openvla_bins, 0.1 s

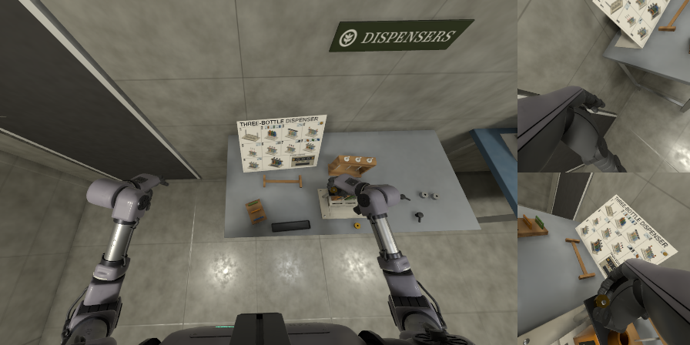R 345 83 792, 0 36 93, -61 -74 28, 20, tips 16 30 123, 22 65 125, 5 66 125, -11 40 60, -27 38 54. L -410 90 691, -22 56 80, -24 77 -60, 96, tips 15 12 123, 26 -105 124, 5 -106 125, -16 -106 122, -40 -102 103. Base. Camera 916, 0 -36 -93

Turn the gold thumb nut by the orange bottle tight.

128 128 128 128 131 135 14 128 128 128 128 128 128 128 128 128 128 128 128 128 128 128 128 128 128 128 128 128 255 128 128 128 128 128 128 128 128 128 128 128 128 128 128 128 128 128 128
